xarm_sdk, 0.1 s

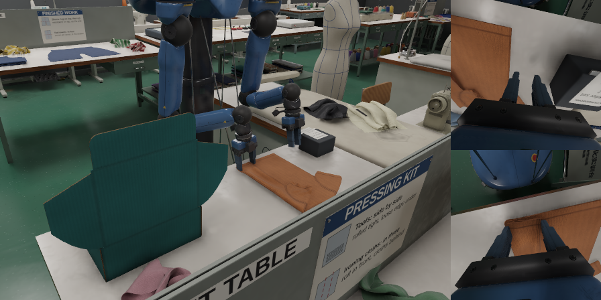R 307 -40 21, 3 14 -99, 0 99 14, 62. L 355 192 71, 24 -1 -97, 1 100 0, 29. Base. Camera 1221 -876 724, -70 55 -46, 61 79 3
right.set_servo_cartesian([306.9, -40.5, 21.2, 172.0, 1.7, 179.8])
right.set_gripper_position(556)
left.set_servo_cartesian([354.9, 191.7, 70.7, -179.8, 14.0, 179.5])
left.set_gripper_position(260)
base.move(0.0, 0.0, 0.0)

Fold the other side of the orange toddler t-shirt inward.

right.set_servo_cartesian([308.1, -40.5, 31.0, 172.0, 3.1, 179.8])
